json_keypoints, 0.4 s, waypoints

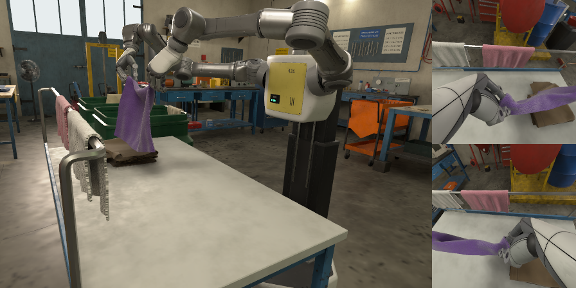R 709 -271 1166, -33 59 -73, 89 -7 -46, 0, tips 19 53 131, 20 64 136, 4 57 134, -11 55 131. L 699 -35 1167, -28 -61 -74, -88 -15 45, 0, tips 18 -47 133, 25 -61 135, 5 -55 135, -11 -53 131. Base. Camera 1077 911 1236, -53 -81 -26, -84 54 4
{"right": {"points": [748.8, -341.7, 1254.6, 700.1, -270.0, 1171.0, 717.9, -271.4, 1161.9], "thumb": [19.1, 52.6, 131.1], "index": [19.8, 63.6, 135.9], "middle": [4.4, 57.0, 133.6], "ring": [-10.9, 54.7, 131.0]}, "left": {"points": [731.9, 38.8, 1255.3, 689.9, -36.4, 1171.2, 707.5, -33.4, 1162.1], "thumb": [18.1, -46.9, 132.6], "index": [25.3, -60.9, 134.8], "middle": [4.5, -54.6, 135.1], "ring": [-11.5, -52.5, 130.9]}, "base": [0.0, 0.0, 0.000]}

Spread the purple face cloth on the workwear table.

{"right": {"points": [748.4, -326.3, 1232.0, 700.0, -254.7, 1148.2, 717.8, -256.1, 1139.1], "thumb": [22.1, 78.1, 116.9], "index": [21.2, 40.4, 125.8], "middle": [5.5, 49.4, 129.8]}, "left": {"points": [733.3, 55.2, 1231.6, 691.4, -20.1, 1147.5, 708.9, -17.1, 1138.4], "thumb": [22.1, -77.8, 115.1], "index": [22.0, -42.8, 126.6], "middle": [5.4, -44.0, 128.9]}, "base": [0.0, 0.5, 0.000]}
